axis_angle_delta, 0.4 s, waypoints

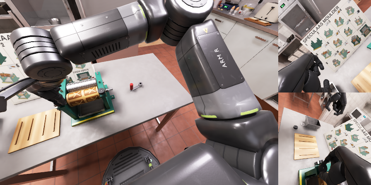R 410 149 956, -1 -1 -100, 64 77 -1, 9, tips 12 30 124, 16 64 124, 7 45 63, -10 43 56, -22 42 51. L 513 419 1013, 0 0 -100, -98 19 0, 17, tips 17 -24 106, 17 -69 107, 6 -44 74, -10 -40 66, -21 -40 59. Base. Camera 141 -30 1264, 53 -29 -80, -40 -91 6

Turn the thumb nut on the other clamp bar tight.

right position: 0.2 -0.2 0.0; rotation: 0.14 0.12 0.98 0.3; gripper: 0.0; thumb: 1.7 4.7 -2.8; index: 1.0 -4.3 -2.5; middle: 0.0 0.0 0.0; ring: 0.0 0.0 0.0; little: 0.0 0.0 0.0
left position: 0.0 -0.1 0.0; rotation: 0.74 0.68 -0.01 0.1; gripper: 1.8; thumb: 0.0 0.0 0.0; index: 0.0 0.0 0.0; middle: 0.0 0.0 0.0; ring: 0.0 0.0 0.0; little: -0.1 0.0 -0.1
base: 0.0 0.0 0.0
